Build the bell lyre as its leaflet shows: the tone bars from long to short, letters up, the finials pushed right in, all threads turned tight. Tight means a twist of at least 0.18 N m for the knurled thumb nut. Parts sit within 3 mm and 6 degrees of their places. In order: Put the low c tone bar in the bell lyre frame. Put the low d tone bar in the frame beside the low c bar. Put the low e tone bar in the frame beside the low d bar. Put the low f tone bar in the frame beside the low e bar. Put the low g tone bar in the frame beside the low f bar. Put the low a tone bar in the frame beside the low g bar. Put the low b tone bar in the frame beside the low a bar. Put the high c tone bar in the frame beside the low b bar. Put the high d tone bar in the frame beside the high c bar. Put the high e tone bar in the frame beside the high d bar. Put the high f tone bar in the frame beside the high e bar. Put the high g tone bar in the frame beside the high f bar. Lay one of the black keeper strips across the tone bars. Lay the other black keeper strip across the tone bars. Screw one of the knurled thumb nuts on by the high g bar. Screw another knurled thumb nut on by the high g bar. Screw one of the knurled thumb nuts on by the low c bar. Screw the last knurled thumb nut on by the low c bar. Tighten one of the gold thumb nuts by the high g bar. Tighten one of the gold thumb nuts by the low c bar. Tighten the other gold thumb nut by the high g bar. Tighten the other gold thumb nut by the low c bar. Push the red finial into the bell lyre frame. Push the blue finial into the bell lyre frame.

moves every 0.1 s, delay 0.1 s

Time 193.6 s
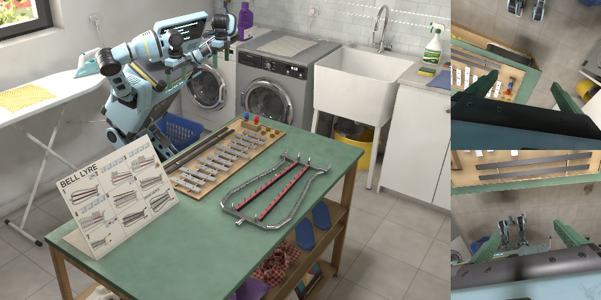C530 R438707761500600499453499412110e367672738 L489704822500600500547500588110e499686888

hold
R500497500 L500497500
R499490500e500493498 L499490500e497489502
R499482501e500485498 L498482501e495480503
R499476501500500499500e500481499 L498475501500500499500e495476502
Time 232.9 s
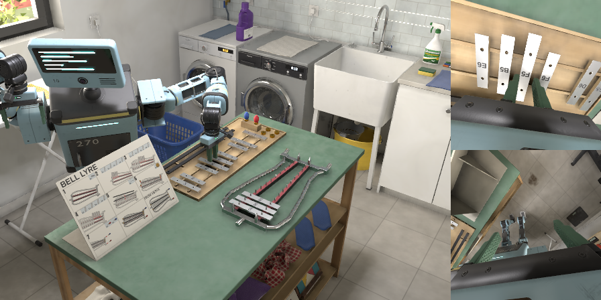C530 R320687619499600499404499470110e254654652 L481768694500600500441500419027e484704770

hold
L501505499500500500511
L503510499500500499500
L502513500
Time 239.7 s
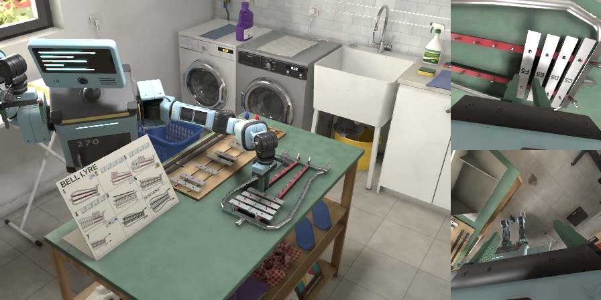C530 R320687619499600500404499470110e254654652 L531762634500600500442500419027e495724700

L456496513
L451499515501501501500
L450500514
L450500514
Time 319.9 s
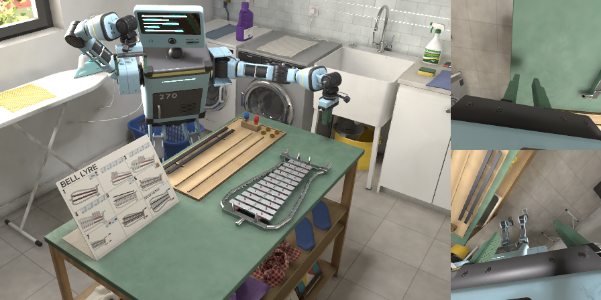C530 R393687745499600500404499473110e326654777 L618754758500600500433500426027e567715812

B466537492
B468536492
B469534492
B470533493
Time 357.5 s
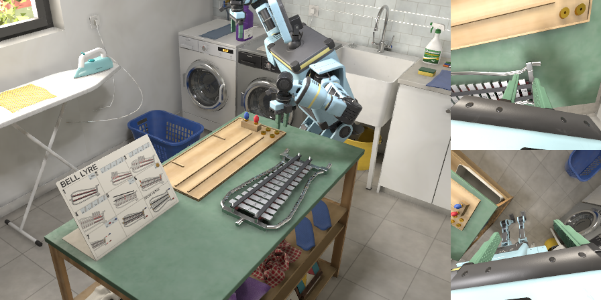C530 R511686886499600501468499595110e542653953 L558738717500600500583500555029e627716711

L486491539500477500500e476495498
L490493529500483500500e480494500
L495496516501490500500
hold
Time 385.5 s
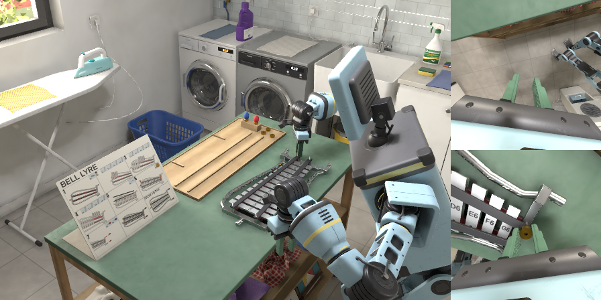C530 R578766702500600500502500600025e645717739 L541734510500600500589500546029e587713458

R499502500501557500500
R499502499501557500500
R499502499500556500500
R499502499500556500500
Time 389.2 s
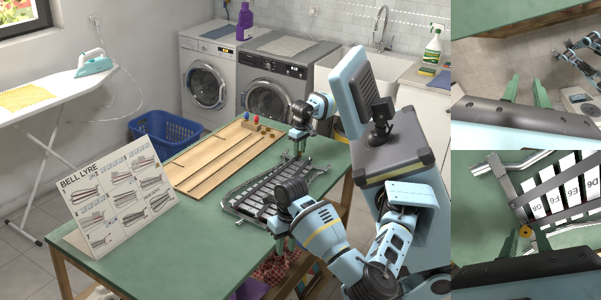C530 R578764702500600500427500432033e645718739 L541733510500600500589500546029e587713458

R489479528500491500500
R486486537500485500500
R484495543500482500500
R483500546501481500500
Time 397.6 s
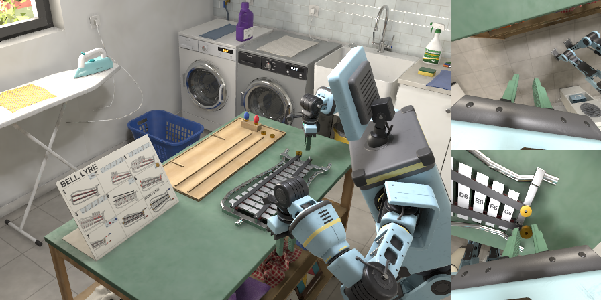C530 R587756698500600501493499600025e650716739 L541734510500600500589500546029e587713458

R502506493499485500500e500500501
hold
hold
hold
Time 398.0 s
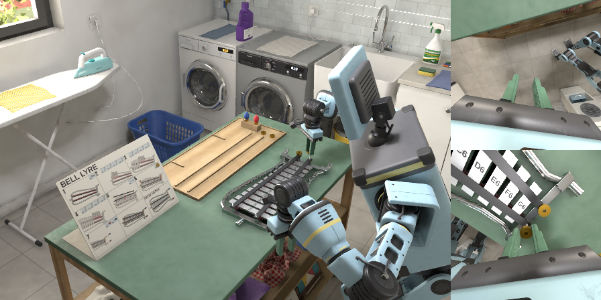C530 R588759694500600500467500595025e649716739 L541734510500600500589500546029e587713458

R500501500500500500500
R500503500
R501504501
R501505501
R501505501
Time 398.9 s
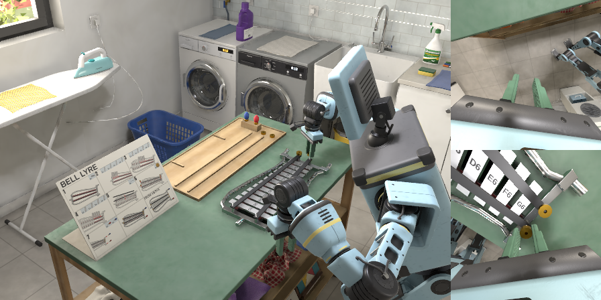C530 R589762694500600500467500595025e650716739 L541734510500600500589500546029e587713458

R500506500
R500506500
R500505500
R500503500
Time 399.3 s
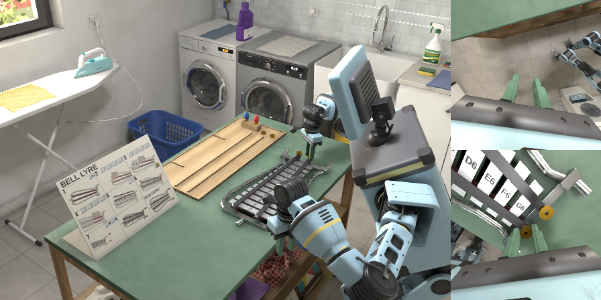C530 R589765694500600500467500595025e651716739 L541734510500600500589500546029e587713458

R500500500
hold
hold
hold
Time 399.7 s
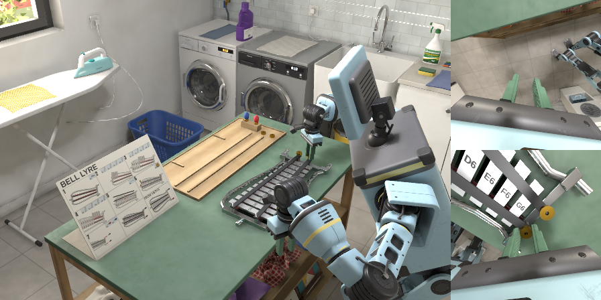C530 R589765694500600500467500595025e651716739 L541734510500600500589500546029e587713458

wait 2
R499500500500523500500
R499500500500546500500
R499500500500555500500
R500500499500556500500
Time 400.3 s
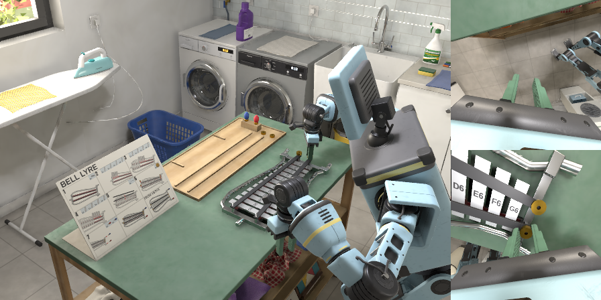C530 R589765695500600500521500598025e651716739 L541733510500600500589500546029e587713458

R500500499500556500500
R499500498500556500500
R499500498501556500500
R499500497500556500500
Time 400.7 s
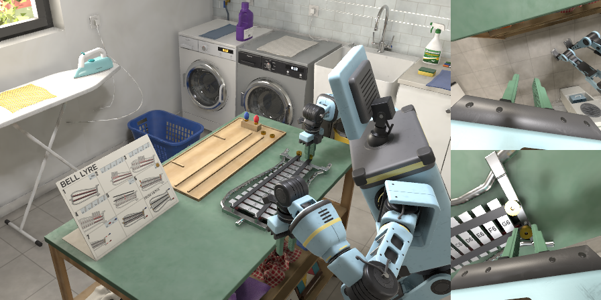C530 R589765695500600501587500550025e651716739 L541733510500600500589500546029e587713458

R498500497500555500500
R498499497500556500500
R497499497500556501500
R497500498500556501500
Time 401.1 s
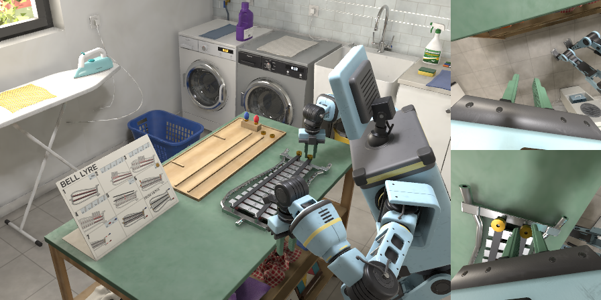C530 R589765695501600501598499479024e651717739 L541733510500600500589500546029e587713458

R497500499500556501504
R497499499501556501500
R497499499501556501500
R497499499501555501500
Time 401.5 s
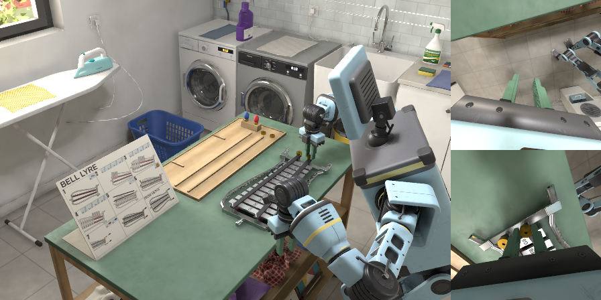C530 R589765694501600500550500413024e651717739 L541733510500600500589500546029e587713458

R496499499501556501500
R496499499501556501500
R497499499501556501500
R497499499501552501500
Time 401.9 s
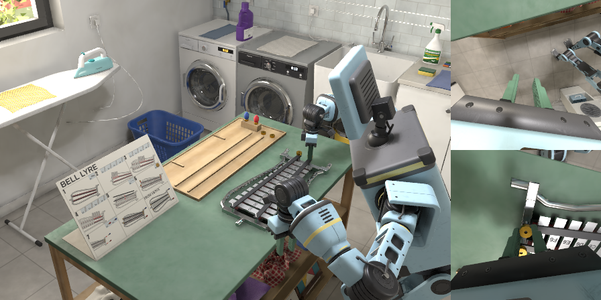C530 R589765694501600500470500405024e651717739 L541733510500600500589500546029e587713458

R497499499501533501500
hold
hold
hold
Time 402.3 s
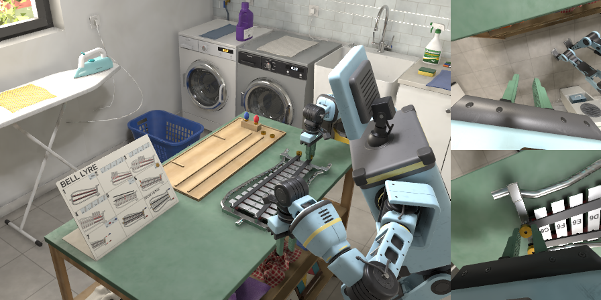C530 R589765694501600500435501424024e651717739 L541733510500600500589500546029e587713458

R499500500500500500500
hold
hold
hold
R500500500500500500500
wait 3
R500500500500500500510
hold
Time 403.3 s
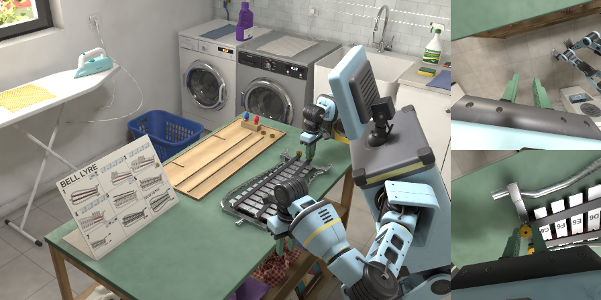C530 R589765694501600500435501424024e651717739 L541734510500600500589500546029e587713458

hold
hold
R499498500
R498492500500499501500
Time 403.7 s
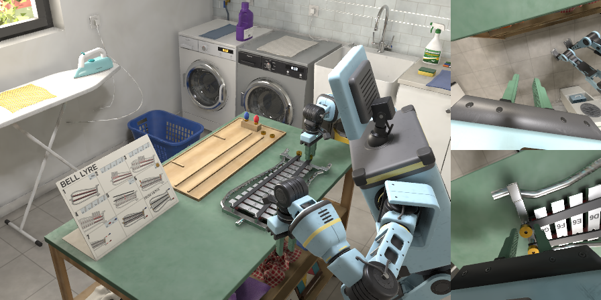C530 R589765694501600500435501424034e651717739 L541734510500600500589500546029e587713458

R495486503
R489482515500497500500
R482482527500495500500
R477489537500494500500
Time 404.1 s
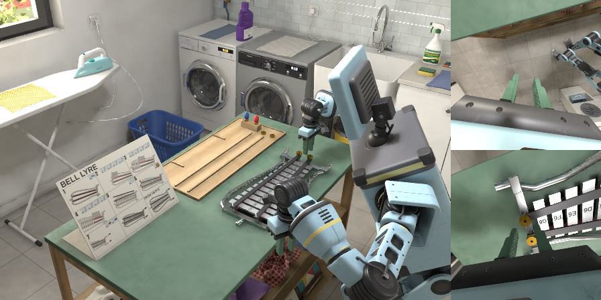C530 R585758701500600500438500422034e650717739 L541734510500600501589500546029e587713458

R474497543500493500500
R472501545500492500500
R472501545500491501500
R472501545501491501500
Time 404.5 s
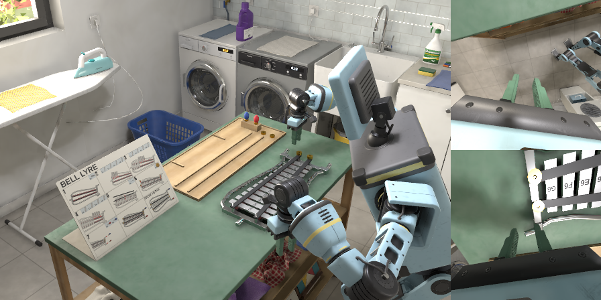C530 R573757719500600499448499415034e645719739 L541734510500600500589500546029e587713458

R472501545501491500500
R472501545501491500500
R472501545501492501500
R472500545501492501500
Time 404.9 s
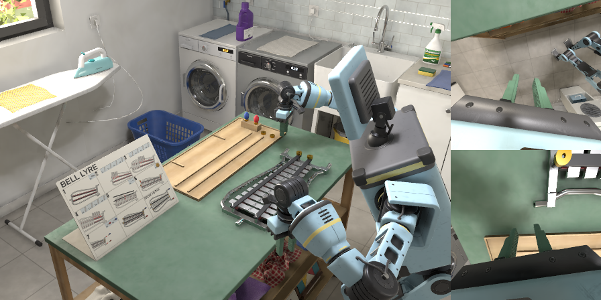C530 R560757739500600499459499409034e635723738 L541734510500600500589500546029e587713458

R472500545501491500500e466502493
R472501544501491500500
R473503543501492501500
R476513539502492501500
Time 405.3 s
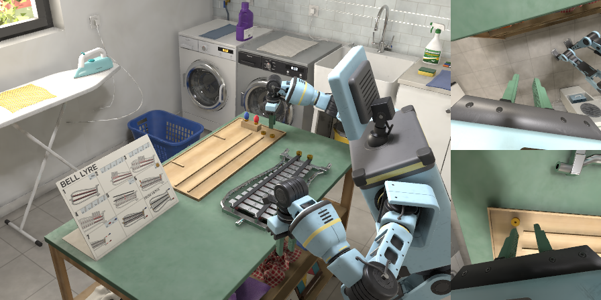C530 R550757755500600498470499405034e623723735 L541734510500600500589500546029e587713458

R479524534502492501500
R485527523502493500500
R492524513501495500500
R497515506501497500500
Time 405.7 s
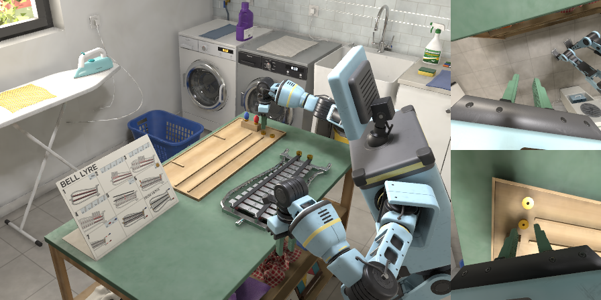C530 R542766767500600499480499402034e608723729 L541734510500600500589500546029e587713458

hold
R499501500
hold
hold
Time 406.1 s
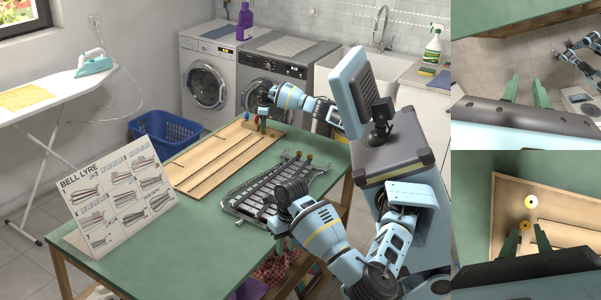C530 R541769768500600500482500402034e607724728 L541734510500600500589500546029e587713458

hold
R502507500
R504513500501499500500
R504515500
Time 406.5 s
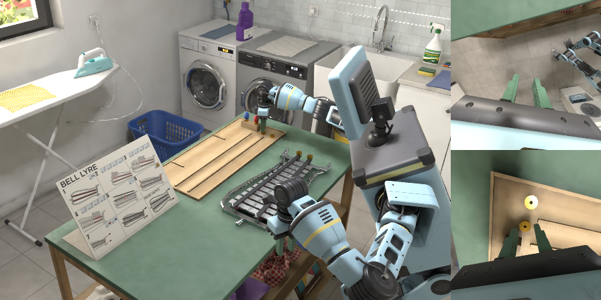C530 R542772768500600500482500402034e608726729 L541734510500600501589500546029e587713458

R502514500500500500500
R500510499
R499506499
hold
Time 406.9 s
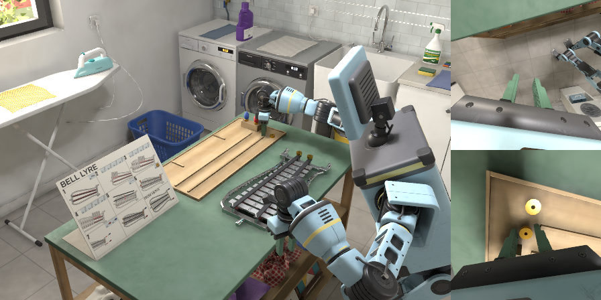C530 R543776768500600500482500402034e609727729 L541734510500600500589500546029e587713458

hold
hold
R500500500500500500486
hold
hold
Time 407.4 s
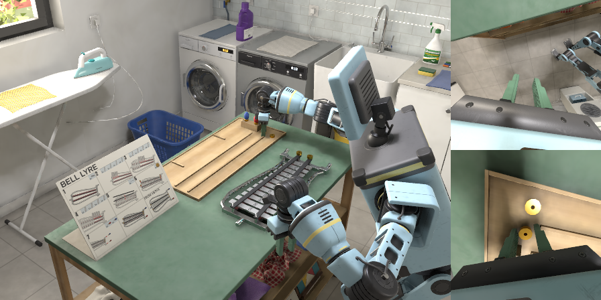C530 R543776768500600500482500402027e609728729 L541734510500600500589500546029e587713458

hold
R500497500
R500490500500500500494
R500478500500497500500
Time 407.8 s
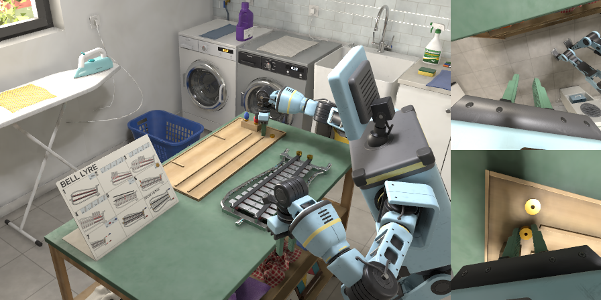C530 R543775768500600500482500402024e609728729 L541734510500600500589500546029e587713458

R499464498500491500500
R496461487500484500500
R492467472500478500500
R489478459500475499500
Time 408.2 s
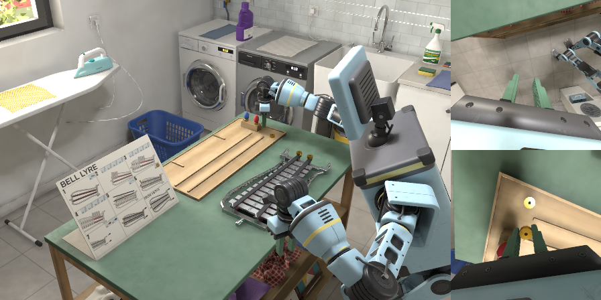C530 R542761764499600501500501400024e609723730 L541733510500600500589500546029e587713458

R487490452499474499500
R486498448499474500500
R486501447499474500500
R486501447499474500500
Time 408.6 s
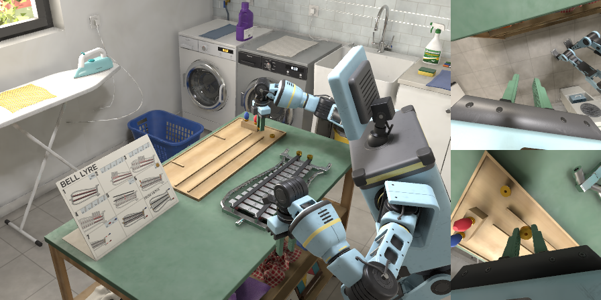C530 R536757740499600501543501410024e609724730 L541734510500600500589500546029e587713458

R486501447499474499500
R486500448499474499500e486497492
R486500448499474500500e486495492
R486499448499474500500e484494490
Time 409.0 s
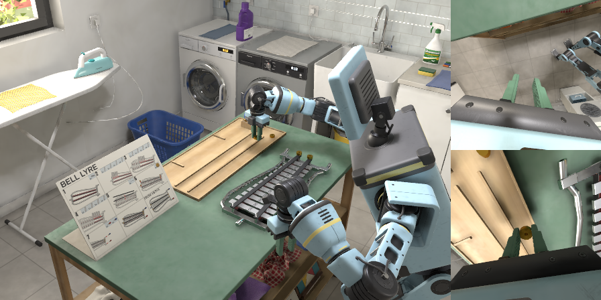C530 R530757718500600501574501433024e603724726 L541733510500600500589500546029e587713458

R486500448499474500500e481494488
R485499448499474500500e479495485
R486500448500475500500e478498483
R486500448500474500500e477494481
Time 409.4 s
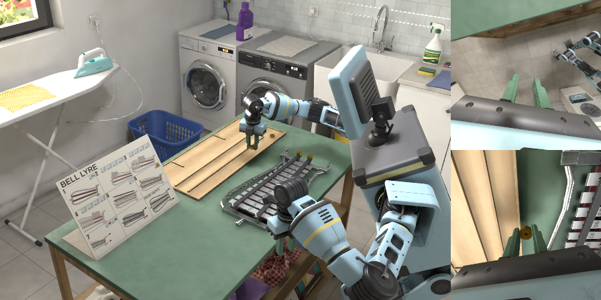C530 R524757695500600501594500467024e594722720 L541734510500600500589500546029e587713458

R486500448499474500500e476492479
R486499448499475500500
R487500448500475500500
R487500448500474500500
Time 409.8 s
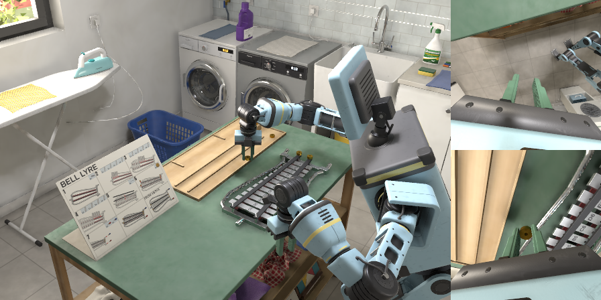C530 R518757672500600500600500505024e583719709 L541734510500600500589500546029e587713458

R486500448500474500500
R486500448499474500500
R486500448499474500500
R486500448500474500500
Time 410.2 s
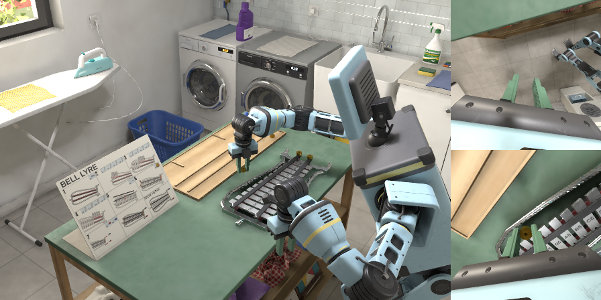C530 R513757652500600500592500539024e575719698 L541734510500600500589500546029e587713458

R486500448500474501500
R487500448500474501500
R486499449500474500500
R487500450500474500500
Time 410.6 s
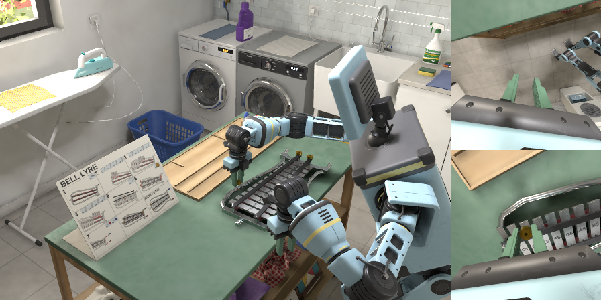C530 R507757629500600500570500572024e567717679 L541733510500600500589500546029e587713458

R488502453500474501500
R490504464500477501500
R494507479499482500500
R498507491499488500500
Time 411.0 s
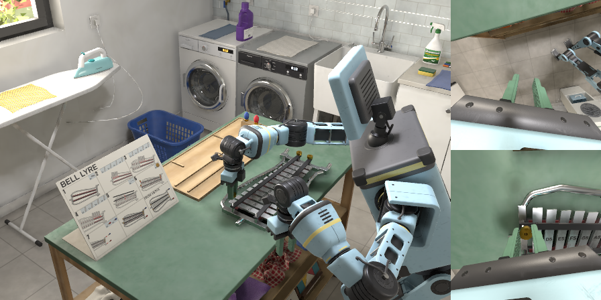C530 R502759610500600500537500593024e564715656 L541734510500600500589500546029e587713458

R499504498
R500501500
R500500500500500500500
hold
hold
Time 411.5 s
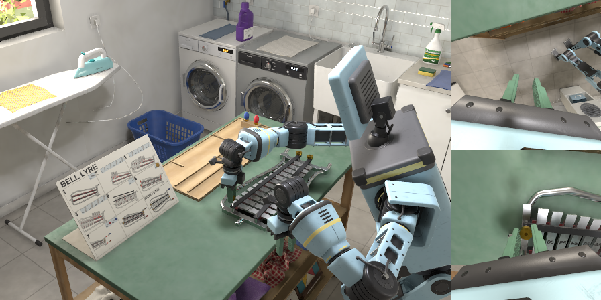C530 R502760610500600500532500595024e564715655 L541734510500600500589500546029e587713458

R501501500
R502503499
R503504498
R503504498
R501505499
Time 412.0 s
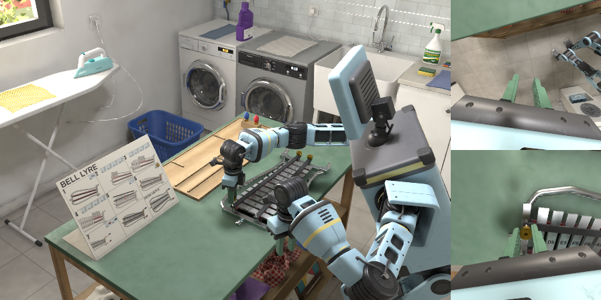C530 R503761609500600500533500595024e564716656 L541734510500600500589500546029e587713458

R500505500
R500505500
R500506500
R500506500
